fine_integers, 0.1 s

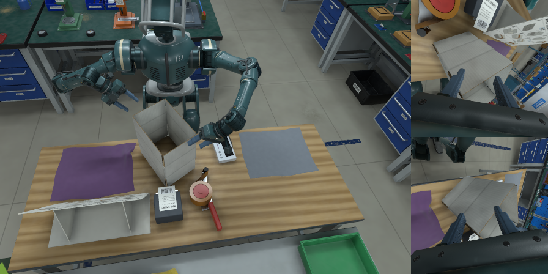R 323 -172 291, 6 67 -74, -25 73 64, 60. L 570 117 294, -7 -67 -74, 25 -73 64, 60. Base. Camera 1208 51 1167, -61 10 -79, 9 99 5
32331,-17186,29128,-3159,27853,10572,5956,56975,11689,29364,23922,2734,-2006,6000,0,0,0

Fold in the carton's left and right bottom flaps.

32063,-16173,28794,-4193,28527,8771,5956,57408,10802,28869,25067,3676,-1884,6000,-7,4,0
